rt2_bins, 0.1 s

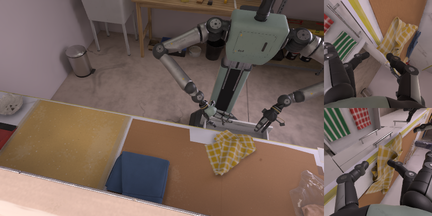R 461 -92 893, 26 70 -66, 6 67 74, 44, tips 0 -32 145, 23 102 129, 0 30 146, -23 103 129. L 436 150 885, 59 -48 -65, 50 -41 76, 40, tips 0 29 145, 23 -100 132, 0 -28 146, -23 -101 131. Base. Camera 1230 -285 1979, -59 -14 -79, -23 97 1

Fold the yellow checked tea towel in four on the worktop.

0 129 131 126 128 128 128 165 128 128 128 128 128 128 128 128 128 128 128 128 129 127 125 128 128 128 191 128 128 128 128 128 128 128 128 128 128 128 128 128 128 128
